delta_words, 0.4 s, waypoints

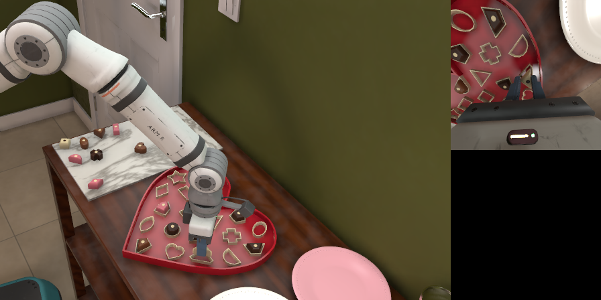R 14 827 680, 0 100 0, -16 0 -99, 23. Base. Camera 1657, 5 63 78, 100 -8 0

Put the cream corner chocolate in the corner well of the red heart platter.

R down 8 tipaway 0 close 2 B500500500
